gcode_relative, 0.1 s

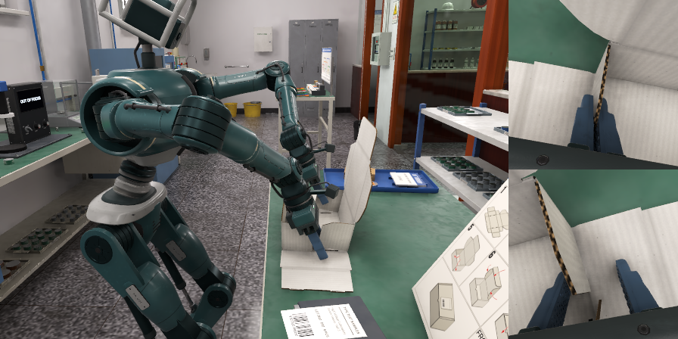R 509 -171 18, 42 1 -91, 2 -100 0, 51. L 509 78 46, 45 2 -89, 4 -100 0, 3. Base. Camera 509 -1020 478, -18 94 -30, 98 18 -2

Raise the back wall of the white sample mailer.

T1 G91 G1 X0.0 Y0.0 Z0.0 A0.1 B-0.1 C0.2 S48.0
T2 G91 G1 X0.0 Y0.0 Z0.0 A0.0 B0.0 C0.0 S3.1
